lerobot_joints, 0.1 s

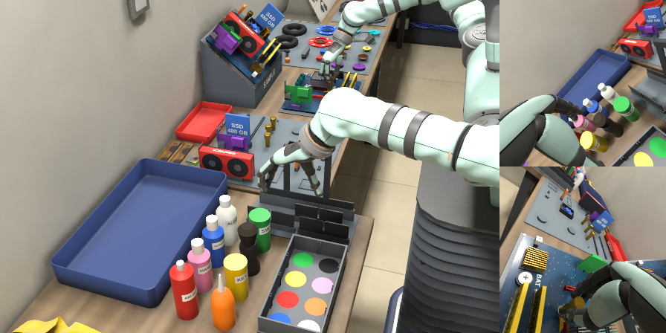R joints 94 96 -98 94 151 -51 -47, 525 -384 62, 0 0 -100, 57 82 -1, 13, tips 13 24 105, 20 49 106, 6 51 106. L joints 70 128 -47 123 -90 66 -172, 426 406 233, -6 0 -100, -100 -1 6, 81, tips 13 10 103, 18 -89 104, 3 -90 105. Torso joints 160. Base. Camera 215 1151 841, 30 -76 -58, -94 -34 -4
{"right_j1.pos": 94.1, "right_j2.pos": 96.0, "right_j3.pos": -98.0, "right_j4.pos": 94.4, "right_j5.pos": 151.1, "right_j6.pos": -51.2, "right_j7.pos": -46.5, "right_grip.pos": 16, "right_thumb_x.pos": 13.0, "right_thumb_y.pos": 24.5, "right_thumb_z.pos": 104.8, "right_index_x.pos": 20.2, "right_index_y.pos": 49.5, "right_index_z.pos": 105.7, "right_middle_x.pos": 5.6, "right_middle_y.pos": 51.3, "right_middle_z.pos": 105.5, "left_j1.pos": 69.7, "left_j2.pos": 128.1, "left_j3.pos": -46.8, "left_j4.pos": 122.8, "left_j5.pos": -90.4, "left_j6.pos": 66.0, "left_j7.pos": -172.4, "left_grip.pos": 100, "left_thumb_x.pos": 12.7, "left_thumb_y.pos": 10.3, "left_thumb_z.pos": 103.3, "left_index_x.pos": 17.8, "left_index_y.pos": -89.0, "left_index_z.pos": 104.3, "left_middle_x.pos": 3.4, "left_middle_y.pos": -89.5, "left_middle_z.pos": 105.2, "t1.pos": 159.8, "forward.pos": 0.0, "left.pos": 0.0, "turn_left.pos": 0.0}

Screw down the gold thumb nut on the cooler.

{"right_j1.pos": 99.3, "right_j2.pos": 99.9, "right_j3.pos": -103.7, "right_j4.pos": 104.3, "right_j5.pos": 124.8, "right_j6.pos": -36.1, "right_j7.pos": -12.7, "right_grip.pos": 0, "right_thumb_x.pos": 14.0, "right_thumb_y.pos": 43.5, "right_thumb_z.pos": 98.8, "right_index_x.pos": 19.2, "right_index_y.pos": 44.4, "right_index_z.pos": 103.7, "right_middle_x.pos": 4.6, "right_middle_y.pos": 44.3, "right_middle_z.pos": 102.5, "left_j1.pos": 69.7, "left_j2.pos": 128.1, "left_j3.pos": -46.8, "left_j4.pos": 122.8, "left_j5.pos": -90.4, "left_j6.pos": 66.0, "left_j7.pos": -172.4, "left_grip.pos": 100, "left_thumb_x.pos": 12.7, "left_thumb_y.pos": 10.3, "left_thumb_z.pos": 103.3, "left_index_x.pos": 17.8, "left_index_y.pos": -89.0, "left_index_z.pos": 104.3, "left_middle_x.pos": 3.4, "left_middle_y.pos": -89.5, "left_middle_z.pos": 105.3, "t1.pos": 159.9, "forward.pos": 0.1, "left.pos": 0.0, "turn_left.pos": 0.0}
